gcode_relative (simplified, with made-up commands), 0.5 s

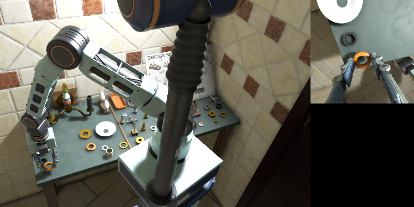R 399 308 56, 0 0 -100, -26 -96 0, 42. Base. Camera -355 473 1049, 53 -52 -67, -64 -76 9

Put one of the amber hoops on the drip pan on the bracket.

G91 G1 X100.3 Y-46.8 Z69.2 A0.0 B0.0 C0.0 S37.7
